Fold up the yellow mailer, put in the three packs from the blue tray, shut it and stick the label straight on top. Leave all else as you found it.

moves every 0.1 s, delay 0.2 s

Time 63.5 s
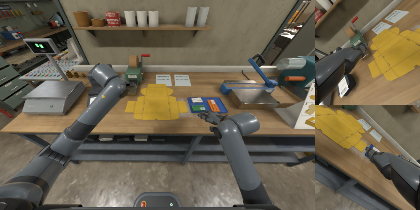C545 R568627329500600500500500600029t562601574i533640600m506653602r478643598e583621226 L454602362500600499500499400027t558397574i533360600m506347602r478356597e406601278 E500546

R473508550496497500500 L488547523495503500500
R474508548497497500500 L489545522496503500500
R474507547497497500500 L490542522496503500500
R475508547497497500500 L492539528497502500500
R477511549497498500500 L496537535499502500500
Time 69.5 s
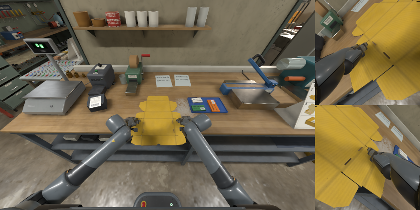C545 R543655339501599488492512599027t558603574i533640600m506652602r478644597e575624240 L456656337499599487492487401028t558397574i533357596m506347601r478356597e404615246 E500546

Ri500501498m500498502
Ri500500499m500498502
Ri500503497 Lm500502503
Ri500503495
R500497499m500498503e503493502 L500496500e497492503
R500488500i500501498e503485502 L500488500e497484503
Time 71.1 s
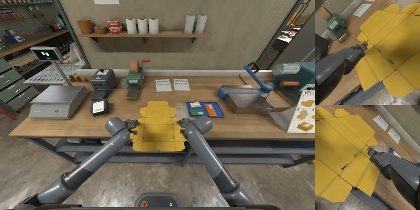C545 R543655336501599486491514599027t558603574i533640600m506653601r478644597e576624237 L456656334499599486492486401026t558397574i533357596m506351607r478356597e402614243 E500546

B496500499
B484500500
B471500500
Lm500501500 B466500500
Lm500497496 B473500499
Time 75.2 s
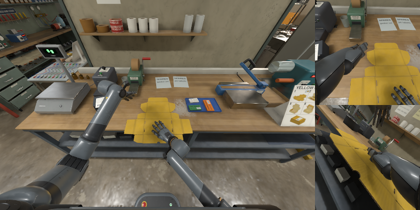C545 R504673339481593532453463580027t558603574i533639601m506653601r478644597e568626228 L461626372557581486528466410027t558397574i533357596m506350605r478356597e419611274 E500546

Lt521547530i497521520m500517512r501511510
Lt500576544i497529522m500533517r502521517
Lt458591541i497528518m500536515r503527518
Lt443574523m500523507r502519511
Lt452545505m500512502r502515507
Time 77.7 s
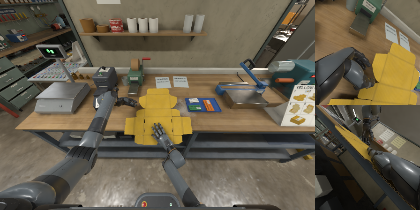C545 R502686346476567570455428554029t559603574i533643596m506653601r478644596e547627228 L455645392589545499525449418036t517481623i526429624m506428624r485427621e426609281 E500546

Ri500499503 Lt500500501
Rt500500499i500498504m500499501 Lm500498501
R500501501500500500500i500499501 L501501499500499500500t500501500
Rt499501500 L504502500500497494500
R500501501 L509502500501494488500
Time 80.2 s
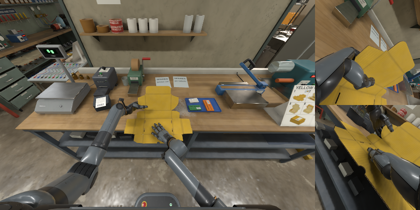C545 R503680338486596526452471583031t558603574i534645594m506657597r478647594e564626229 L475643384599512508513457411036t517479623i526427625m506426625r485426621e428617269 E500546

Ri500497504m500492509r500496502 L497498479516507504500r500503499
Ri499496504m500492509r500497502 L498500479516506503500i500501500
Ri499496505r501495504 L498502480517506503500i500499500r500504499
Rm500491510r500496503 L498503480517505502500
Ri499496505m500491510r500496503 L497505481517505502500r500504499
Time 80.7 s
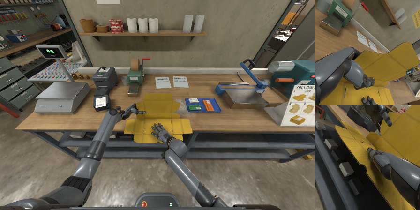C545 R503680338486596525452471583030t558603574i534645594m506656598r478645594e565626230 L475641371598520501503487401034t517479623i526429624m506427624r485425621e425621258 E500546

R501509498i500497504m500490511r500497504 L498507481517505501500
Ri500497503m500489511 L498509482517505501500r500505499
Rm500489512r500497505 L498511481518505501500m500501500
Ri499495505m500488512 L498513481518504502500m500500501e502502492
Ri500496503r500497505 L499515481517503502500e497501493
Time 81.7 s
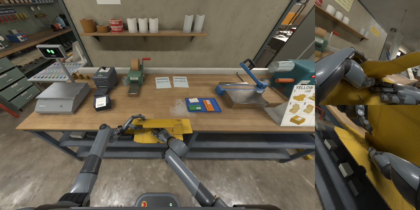C545 R503679339485595526452470583028t558603574i533642598m506653601r478643598e565626230 L474652350596526504489553416035t517479623i526428624m506427625r485427622e427625247 E500546

Ri500499499 L500509496r501509498
Ri500500498 Lm500502500r501511498
Ri500498500m500489511 Lr501513497
Ri500501497 Lr501514497
Ri500502497 Lr501515497
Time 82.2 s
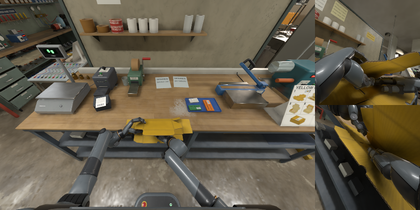C545 R503679339486596526452471583028t558603574i533643595m506654600r478643597e564626230 L474655347596526509490563423036t517479623i526428624m506426625r485421622e426625247 E500546

Rm500488512r501496505 Lm500502499r501515497
Ri500501501 Lr501516496
Rr501496505 L500505499m500502499r501516496
Ri500498504m500487513r500498504 Lm500502500r501516496
Lr501517496
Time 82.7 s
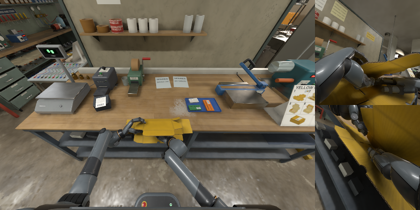C545 R503679338486596526452471582029t558603574i534645592m506654600r478644597e564626230 L474655347596526509490563423035t517479623i526428624m506427624r485423621e426624247 E500546

hold
Rr500498502 Lr501517496
Ri500499502m500486514
Lm500499500r501517495
Ri500498502r500497503
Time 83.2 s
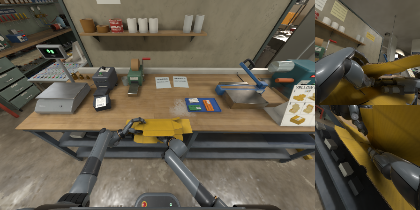C545 R503679338486596526452471582029t558603574i533644595m506654600r478644597e564626230 L474655348596526509490563423034t517479623i526428624m506429624r485425621e426624247 E500546

Ri500500501m500485514 Lr501517495
Rm500485514r500497504 L499500505491500500500
Ri500498502m500485514 L499493513483499499500r501517495
L499488518479499499500r501515496
Rr501496504 L499487520479499499500
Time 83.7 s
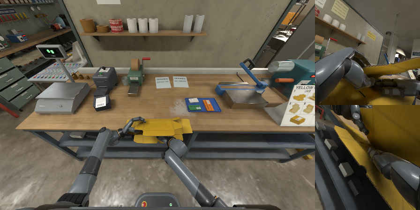C545 R503679338486596526452470582029t558603574i533644595m506654600r478644597e564626230 L474653349596526507490558419035t517479623i526428624m506428624r485430620e426624247 E500546

Ri500498502m500485514r501495505 L499485521479498499500r500506498
Rm500485514r501496504 L500484522479498498500r500503499
Ri500498502m500485514r500499502 L500487523480497498500r500498501
Ri500498502m500485514 L500491523481496498500r500496501
Rr500499501 L501494524482495497500r499493502
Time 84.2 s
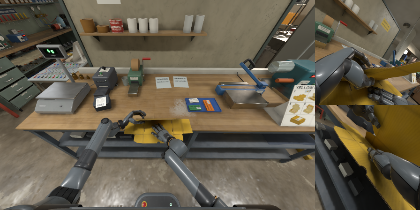C545 R503679339486596526452470582028t558603574i533643596m506653601r478643598e565626230 L474645359597524499493525403035t517479623i526428624m506428624r486441617e418621251 E500546

Ri500498503r501497503 L501498525482494496500r499492502
L501501525482493497500r499493502
Rr500499501 L501501525482493497500r499494502e491488518
L500500525482493496500r500496501
Ri500498502 L500501525483492496500
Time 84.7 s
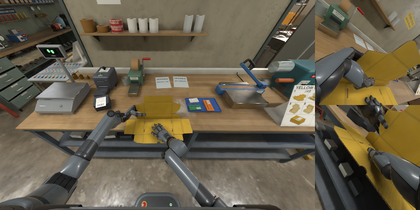C545 R503679339486596526452470582028t558603574i533643597m506653601r478644598e565626230 L474643370598519501502494400035t517479623i526428624m506428624r485432620e413616259 E500546

Rm500485515 L501501524483493497500
L500501524483493498500r500499500
L487499520487495503500
Rm500486514 L471498513492499509500
Rm500486513 L458497507497502514500
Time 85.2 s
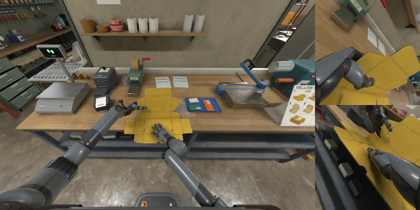C545 R503679338486596526452470582028t558603574i533643596m506653601r478644597e565626230 L474643384599514509514460409035t517479623i526428624m506428624r485427621e411610271 E500546

L455496503501505517500
L462496496503507517500
Rm500485514 L474495490505509515500
Rm500484514 L485494484506511513500
L493493480507513512500e482489490
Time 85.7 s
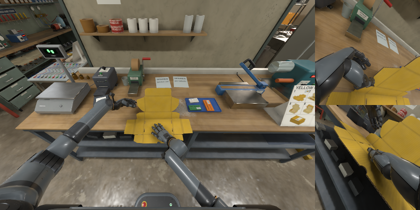C545 R503679338486596526452470582028t558603574i533643596m506653601r478644597e565626230 L455642386592538503519462409035t517479623i526428624m506428624r485427621e401601273 E500546

L497494478508513512500
R502510498 L498494478508513512500
R502497491494500497500m500484515 L498494478507514511500
R502480482493500497500r500498501 L498494478507514511500
R501471471494500497500i500500501m500485513r500500499 L500494481507514511500
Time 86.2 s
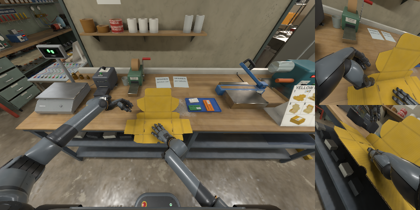C545 R503679338486596525452471583028t558603574i533642597m506652601r478644597e565626230 L449638372578561490503480402035t517479623i526428624m506428624r485427621e392596267 E500546

R500471461495500497500i500501498m500491507 L503495484507514510500
R500481470i500501498m500509492r500502499 L505496487507515509500
R500492488m500515487 L506498490507515509500
R499499500i500501499m500515487 L506499492507515509500
L506500493507515509500
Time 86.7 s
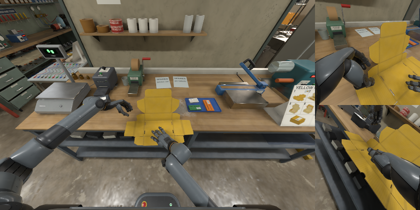C545 R504667323489598519451479585022t558603574i533642597m506642612r478645597e569624219 L450636363561577480479492403035t517479623i526428624m506428624r485427621e387592264 E500546

Rr500501499 L506500491507515509500
Rm500500499 L507498490508515509500
Rr500501498 L506498490508515509500
L506499490507514509500
L504500494504510507500
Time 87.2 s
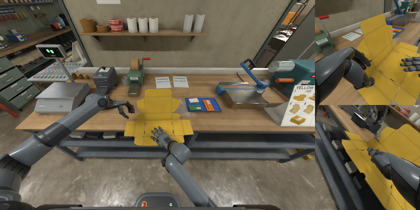C545 R504667323490598518451479585028t558603574i533643596m506653602r478645596e569624218 L452636358542588478455499410035t517479623i526428624m506428624r485427621e386589265 E500546

Rr500501498 L502500498
Rr500501498
Rr500502497
hold
Rr500503497
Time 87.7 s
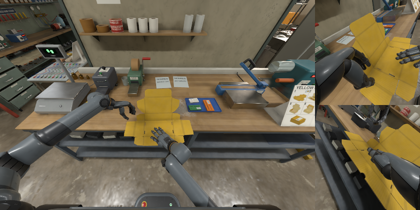C545 R504667323490598518451479585028t558603574i533643596m506653601r478642600e569624218 L453636356530593479443500418035t517479623i526428624m506428624r485427621e386588266 E500546

hold
R500500499r500503497
Rr500502497
hold
hold
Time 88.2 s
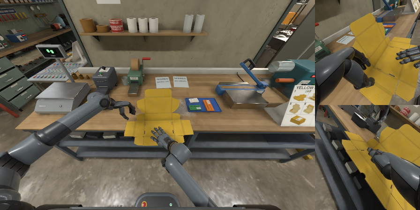C545 R504667323490598518451479585028t558603574i533643596m506653601r478645597e569624218 L453636356531593479443500418035t517479623i526428624m506428624r485427621e386588266 E500546

R502503479499497499500r500501498 L506504501503507501500t500505500i500495500m500495500r500495500
R504505459497494498500r500501498 L513509501505513503500t500510500i501489500m500489500r499490500
R505506451497493498500r500502497 L516510500506516504500t500515500i501485500m500484500r499485500
R505507450497492498500 L515509501506516503500t500518500i502483500m500482500r498483500
R504511453496493498500r500503497 L515510501506516503500t500519500i502483500m500482500r499484500
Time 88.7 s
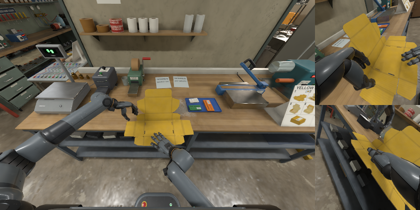C545 R505668311491598515446482582028t558603574i533643596m506653601r478642600e572622212 L457639356525594479433502426048t517485624i527421624m506421625r485421621e388589268 E500546

R502518460496494498500 L514511501506516504500t500518499i501486501m500482500r499485500
R499532475498496499500r500503497 L514511501506516504500t500513498i501490500m500486500r499486500
R498541490r500502497 L514511501506516503500i501493499m500492500
R498528498 L515511501506516503500i500496499
R499510500 L514511501506515504500i500497499
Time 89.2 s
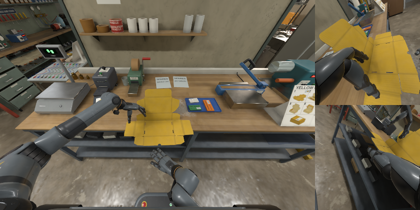C545 R506680291492599510437488577028t558603574i533643596m506653601r478645597e579614200 L464644357514598484413504450096t517511623i529397625m506394625r482396621e394591276 E500546

Rr500501498 L514510501506515504500
L515510500506516503500
L514511500506516503500
L514512500505516504500
L513516501505514503500
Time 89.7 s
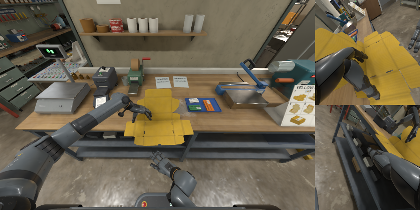C545 R505685291492599510437487577028t558603574i533642596m506653601r478642600e577615200 L472651357504600493402502479096t517512622i529394623m506393625r482393621e401593282 E500546

Rr500503497 L511520501505512503500
L506522500503507502500
R500500500r500503496 L502521500
Rr500502497 L500521500
Rr500501499 L500521500
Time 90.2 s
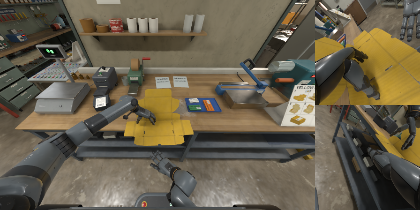C545 R505685291492599510437488577028t558603574i533642596m506653601r478644598e577615200 L477659358498600500400498499096t517512622i529394623m506393625r482393621e409595286 E500546

Rr500499500 L501521499
Rr500499501 L499521499
L498522499499500502500
hold
hold
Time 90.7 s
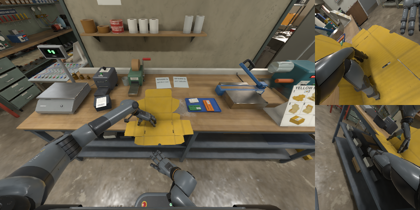C545 R506685292492599510437487577028t558603574i533642596m506653601r478644597e577616202 L478667360502600502400502499096t516513622i529394623m506393623r482393621e413598288 E500546

Lm500499503
Lm500498503
hold
R501501505
R501501507 Lm500497503
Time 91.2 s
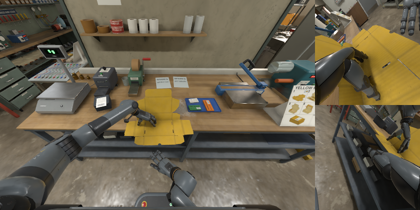C545 R506685292492599510437487577028t558603574i533642596m506653601r478645597e577616202 L478667360503600502400503500096t517514622i529394623m506394623r482393621e412598288 E500546

hold
Lt501498500
hold
hold
Lm500497502
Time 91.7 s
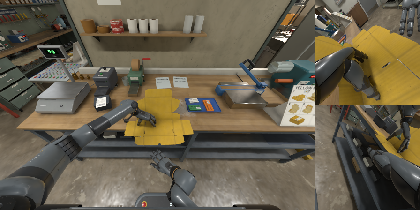C545 R506685293492599510437487577028t558603574i533642596m506653601r478645597e577616203 L478667360504600503400504500096t517513621i529394623m506394625r482393621e412598287 E500546

Lt501497501m500497502
Lt501496501
Lt501495501
Lt501494501m500497501
Lt501494501m500497501
hold
Lt501495501
Lt500497500m500499501
Lt500497501
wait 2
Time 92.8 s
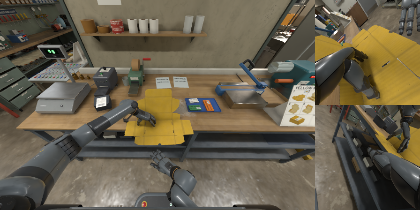C545 R506685293492599510437487577028t558603574i533642596m506653601r478645597e577616203 L477667360503600502400503500096t517511621i529394623m506391625r482393621e412598288 E500546

Lm500499502
hold
hold
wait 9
R499504523 L501518499
R497503540 L501515499
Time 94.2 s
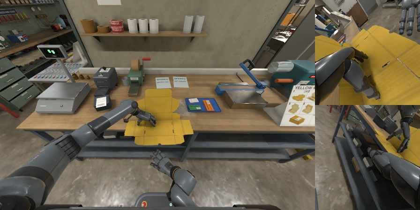C545 R506685293492599510437487577028t558603574i533642596m506653601r478645597e577616203 L477667360503600502400503500096t517512622i529394623m506392624r482393621e412598288 E500546

R497492535 L501515499
R499480518
R500475508
R500473508 Lm500500502
R499473511500501500500 L501515499
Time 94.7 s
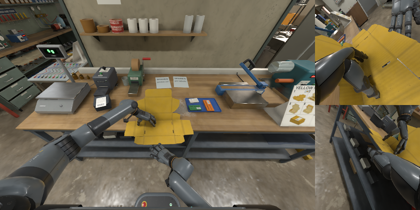C545 R505680304492599509437488577028t558603574i533642596m506653601r478643599e578620213 L477667359503600502400503500096t517510622i529394623m506392625r482393621e412598287 E500546

R498475515501502500500r500503496
R497477519501502500500
R498481523500503500500r499505495
R498486527500502500500r499506494 Lm500500501
R499491529500501499500m500500501
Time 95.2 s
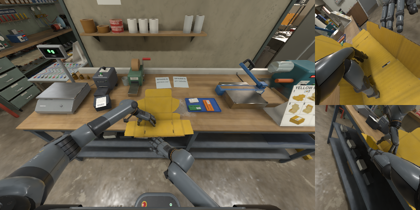C545 R504668310494599508439490579028t558603574i533642596m506653601r479637604e578621217 L477666360503600502400503499096t517510622i529394623m506392625r482393621e412598287 E500546

R500497528500501499500m500501500r499510489
R500502525r499511488 Lm500501501
R500507520r499509489
R501508517m500499500r499508489
R501506511r499506492
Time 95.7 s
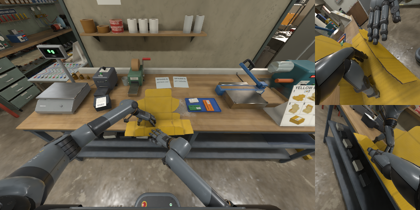C545 R503665321495600507441491580028t558603574i533642596m506654601r478644597e575624228 L477667360502600502400502499096t517510622i529394623m506392624r482393621e412598287 E500546

R501504506m500498502r499505493 Lm500502502
Rm500500499r500500501
R501503503m500501500r501496506
Rm500501499r501493509
Rr501496506 Lm500503502
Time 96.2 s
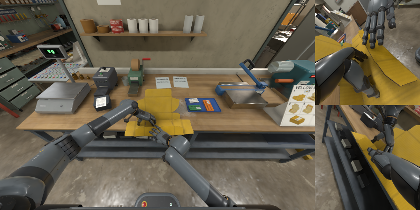C545 R503666324494599509440490580028t558603574i533642596m506652602r477651587e574624231 L477667360502600502400502499096t517510622i529394623m506392624r482393621e412598287 E500546

Rr500496505
Rr500496505
Rm500502497r501495506
hold
Rm500503496r501495505
Rr501495505 Lm500504502
Rm500503495r501495505
Rm500503495r501496505
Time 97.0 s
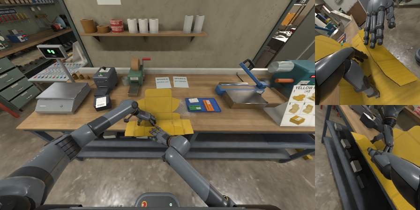C545 R503665324494599509441489580027t558603574i533642596m506651604r478645596e574624231 L477667360502600502400502499096t517510622i529394623m506392624r482393621e412598287 E500546

Rm500503494r501495505
Rm500503494 Lm500504502
Rm500504492r501496505
Rm500502497r501495506
Rm500502498 Lt500498500m500505502
Rm500498502r501496505
Rm500498503
hold
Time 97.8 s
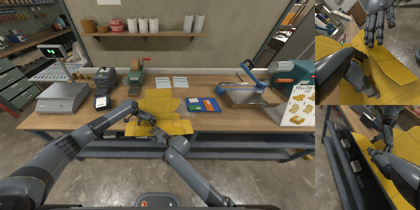C545 R503665325494599509441489580029t558603574i533642596m506655599r478644597e574624231 L477667360502600502400502499096t517510622i529394623m506392624r482393621e412598287 E500546

hold
Rr501495505
hold
Rr501496504
Lm500505503
Rr500497503
hold
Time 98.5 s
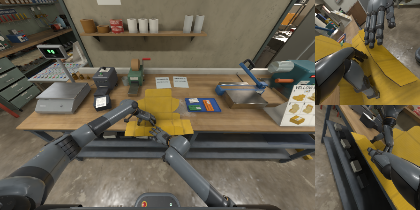C545 R503665325494599510441489580028t558603574i533642596m506653602r478644597e574624230 L477667360502600502400502499096t517510622i529394623m506393624r482393621e412598287 E500546

hold
Lm500505502
R502502491
R504497473498501500500
R510491462498502500500 Lm500505502
R518484464497505500500
R525481477494508501500r500500499 Lt499497500
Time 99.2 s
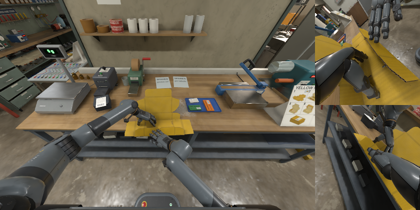C545 R503664318494599509441489580028t558603574i533642596m506653602r478642599e575624225 L478667359503600502400503499096t518511622i529394623m506393624r482393621e412598287 E500546

R529481494492511502500r500502497
R529482508491513504500r500503497
R528484515492514506500
R527485517492514506500
R527486518492514506500
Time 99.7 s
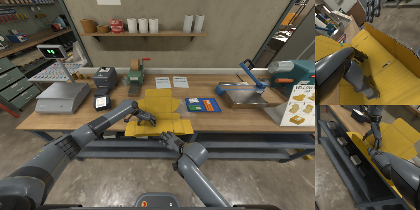C545 R517653310489599500458496591028t558603574i533642596m506653602r478643597e579619213 L477667359502600502400502499096t517510621i529394623m506393624r482393621e412598287 E500546

R527485518493514506500
R527485518493514506500
R521490514494511504500
R510496509
R502500504499501500500
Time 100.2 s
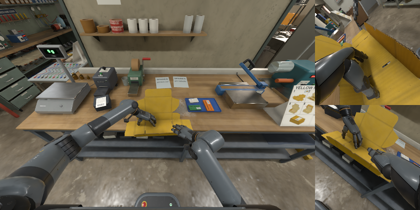C545 R531645318476597491483505598028t558603574i533642596m506653602r478644597e577621216 L477667359502600502400502499096t517510621i529394623m506393624r482393621e412598287 E500546

Lm500505503
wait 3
R501502503
Lt500498501
hold
Lm500505502
hold
hold
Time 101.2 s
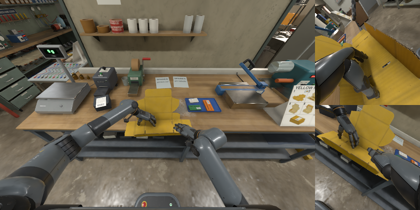C545 R533644318476597491485506599028t558603574i533642596m506653602r478644597e577622218 L478666359503600502400503499096t517510622i529394623m506393625r482393621e412598287 E500546

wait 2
Rt504497501i500498502m500499500
Rt518482510i499490511m500493506r500498503
Rt522454528i498482517m500478516r501488511 Lm500504501
Rt502426543i497473521m500470518r502482515
Rt461410542i497474517m500463516r503474517
Rt444425524i498480510r502480512 Lm500503502
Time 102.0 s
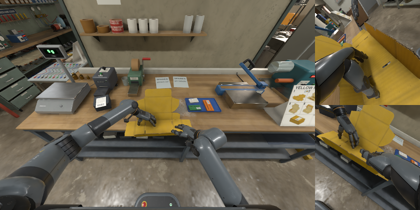C545 R533644318476597491485506599041t578578590i532630609m506639613r479637604e577622218 L478667359502600502400502499096t517510622i529394623m506394624r482393621e412598287 E500546

Rt451453506i499490505m500485504r502483508
Rt474478497m500495501r501489504
Rt488491497 Lm500503503
hold
Lt501498501
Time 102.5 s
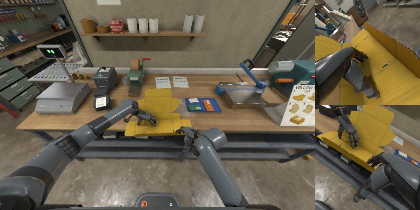C545 R533644318476597491485506599096t520489623i529607623m506607625r482609620e577622218 L478667359502600502400502499096t517510622i529394623m506393624r482393621e412598287 E500546

hold
hold
Lt500499500
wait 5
Lm500502502
hold
hold
hold
Lt501499500
hold
Lt501498500
Lt501498501
Lm500502501
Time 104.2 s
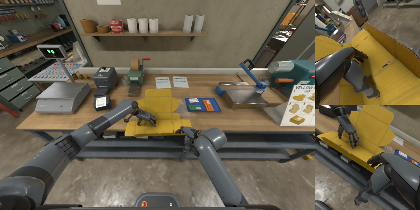C545 R533644318476597491485506599096t517487622i529607623m506607625r482608621e577622218 L477666360502600502400502499096t517509622i529394623m506393625r482393621e412598287 E500546

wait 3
Lt500499500
hold
Rt500503501i500497501r500498500 Lm500502502
R504504510502498504500t500513502i499489502m500494500r501493500
R510508523505495510500t500517502i498484501m500488500r501488500
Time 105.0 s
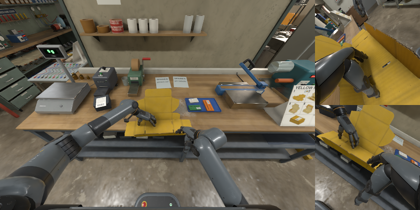C545 R533644318476597491485506599096t517487622i529607623m506607625r482608621e577622218 L478667359502600502400502499096t517509622i529394623m506393624r482393621e412598287 E500546

R514511532506494514500t500511501m500488500r501487500
R515511534507494515500i500497500m500488500r501494500
R515510535508494516500t500502500i500498500m500495500r501494500
R515510535508494516500t500501500i500499500m500501500
R510517531507495514500t500507500i500494500m500501500e503501521 Lm500502503
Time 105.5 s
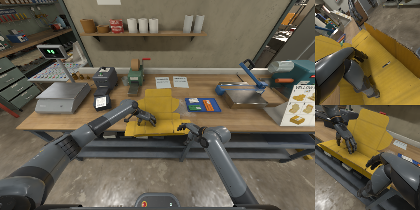C545 R537647329460591496476494597074t517502624i528591625m506594625r483594621e581621222 L477667359502600502400502499096t517509622i529394623m506393624r482393621e412598287 E500546

R502528526506496511500t500501500i500499500m500498500
R495529525504500507500t500506500i500497500
R493520526501504503500t500498500i500502500
R491509528500506501500
R490500530500506500500
